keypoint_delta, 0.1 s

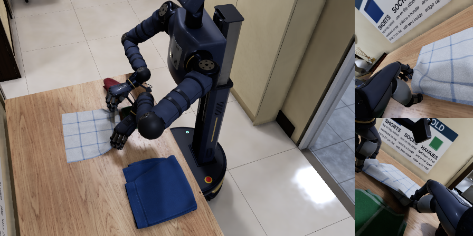R -237 1220 1150, -37 87 -32, -74 -49 -46, 0, tips 14 43 125, 22 51 126, 7 51 126, -13 47 121, -28 49 109. L -179 1224 954, -17 97 -15, 61 22 76, 53, tips 15 -13 124, 21 -82 125, 4 -80 125, -13 -80 122, -28 -83 110. Base. Camera 2046, 5 74 67, 100 -6 0

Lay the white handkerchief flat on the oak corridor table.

R509501505496499498490493494t505533483i497480491m498489495l500500500 L500501500503500504498498497t500503500i500500500m500498500r500498500l500498499 B500500500
